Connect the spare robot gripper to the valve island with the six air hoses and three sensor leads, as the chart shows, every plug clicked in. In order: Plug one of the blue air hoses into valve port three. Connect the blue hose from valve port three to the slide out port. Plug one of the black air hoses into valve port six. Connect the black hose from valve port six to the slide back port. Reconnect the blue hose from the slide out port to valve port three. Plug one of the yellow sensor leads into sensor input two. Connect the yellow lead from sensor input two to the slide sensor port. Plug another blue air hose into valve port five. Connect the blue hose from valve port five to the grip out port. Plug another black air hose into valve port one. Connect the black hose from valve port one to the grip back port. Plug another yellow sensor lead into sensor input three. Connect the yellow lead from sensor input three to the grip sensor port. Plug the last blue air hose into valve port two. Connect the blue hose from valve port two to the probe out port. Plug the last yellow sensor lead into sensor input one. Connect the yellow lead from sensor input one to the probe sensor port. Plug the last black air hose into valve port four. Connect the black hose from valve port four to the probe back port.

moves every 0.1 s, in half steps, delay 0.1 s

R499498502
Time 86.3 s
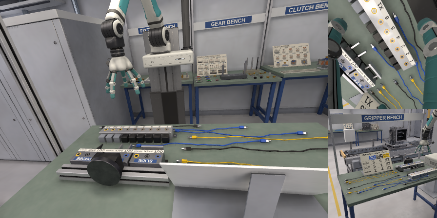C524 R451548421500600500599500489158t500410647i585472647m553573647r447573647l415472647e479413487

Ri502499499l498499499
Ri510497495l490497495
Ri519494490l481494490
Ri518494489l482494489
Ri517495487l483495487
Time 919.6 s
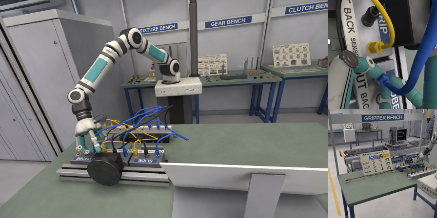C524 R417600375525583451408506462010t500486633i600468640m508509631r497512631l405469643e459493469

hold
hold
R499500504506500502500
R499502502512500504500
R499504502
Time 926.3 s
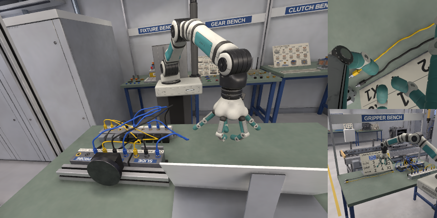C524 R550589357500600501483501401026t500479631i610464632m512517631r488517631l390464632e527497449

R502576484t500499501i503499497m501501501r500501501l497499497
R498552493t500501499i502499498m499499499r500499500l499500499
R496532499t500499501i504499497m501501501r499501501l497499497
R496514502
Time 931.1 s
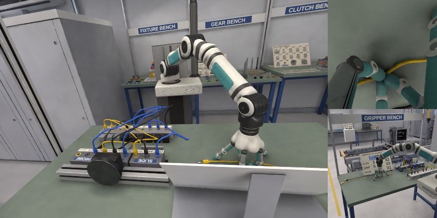C524 R571619363500600500501500400001t500493634i602468638m506507635r494506634l396467637e538509446

R535506524499494502500
R522506517
R512508511
hold
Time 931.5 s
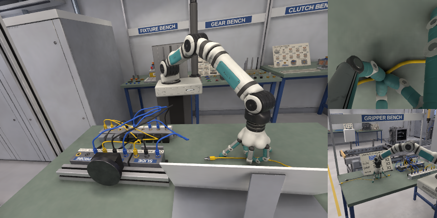C524 R577619365501600501504501400001t500493634i601468639m506507635r494506634l396467637e540509448

hold
R501504506t500510491i501499499r507492492l502500502
R501500506t500504494i504498497m497496494r503497494l499499499
R496494505t500492497i511496491m503506497r497506497
R491484506t500484499i507497494m508513500r492513499l493497494
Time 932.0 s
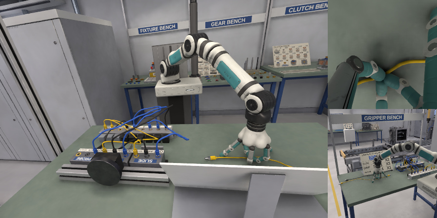C524 R577619366500600501504501400002t500492633i603467638m506507634r494507633l396467637e541508448

R475472506t500483500m509513500r492513501l495498495
R458466509t500490500i504499497m506508500l496499497
R434472511t500497500m502503500l495498495
R418480513
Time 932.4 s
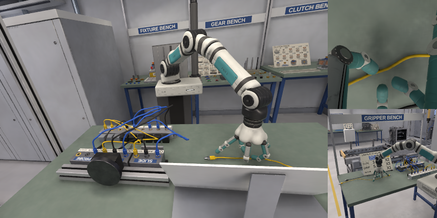C524 R571614367500600500504500400032t500476632i609465633m514519632r486519633l391465633e536501450

R406490514500502500500i503499497l497499497
R406496514
R416498509
R429500504
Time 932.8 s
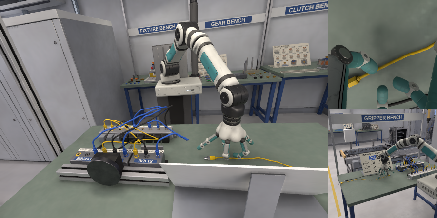C524 R551613369500600500503500400033t500476633i612464630m514520633r486520633l387463629e527493452

R450502503
R469500501
R486498502
hold
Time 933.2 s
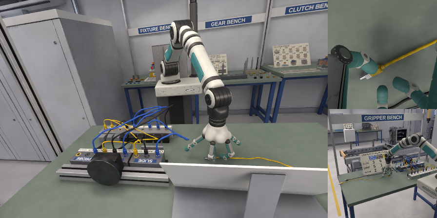C524 R542613370500600500503500400033t500476633i613464629m514520633r486520633l387463629e524492452

hold
R492512504500508500500t500501500m499499500r501499500
R485526506500514500500t500502499i499500501m499498499r501498499l501500501
R485530506500510500500t500501500i500500499m499499500r501499500l499500500
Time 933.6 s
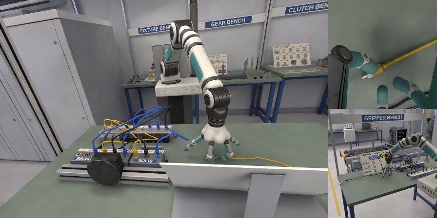C524 R541615370500600500499500400032t500476632i613464629m514519633r486519633l387463629e523494451

R492526504500506500500
R496516502i501500499
Ri501500500
Ri500500501
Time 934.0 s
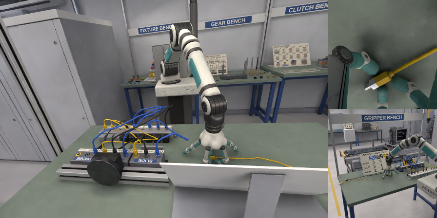C524 R539620370500600500495500400030t500477632i613464629m513519633r487519633l388464630e523495450

Ri499500501
hold
R499498502498502499500
R499498502498504499500t500502500m499498500r501498500
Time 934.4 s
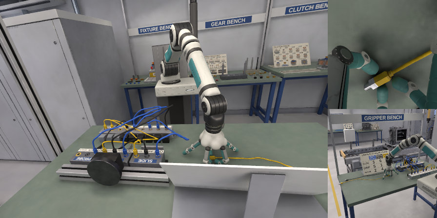C524 R539620370500600500495500400030t500477633i611464631m513519633r487519633l388464630e523495450

Rt500505500m497496500r503496500
Ri503499497m497496500r503496500
Rt500505500m497495500r503495500
Rt500505500m497495500r503495500
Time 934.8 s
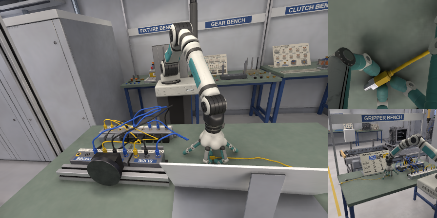C524 R539620370500600500493500400021t500482633i610464632m511515633r489515633l388464630e523495450

Rt500505500m497495500r503495500
Rt500501498m499498498r501498498l499500499
R499500504t500504496i500500499m498496496r503496496l501500501
Rt500507494i497501503m496494494r504494494l504501504
